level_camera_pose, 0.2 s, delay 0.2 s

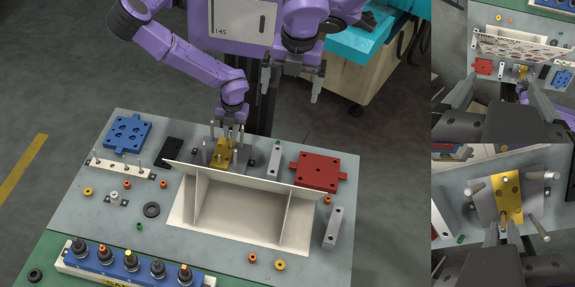R 50 1051 928, 0 100 -1, -96 0 26, 17. L 157 641 686, 0 100 0, -97 0 26, 94. Base. Camera 1975, 0 77 64, 100 0 0
R512763482500600499404500526017 L539660422500600500403500526094 B500500500

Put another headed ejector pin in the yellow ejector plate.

R503749479500600500403500526017
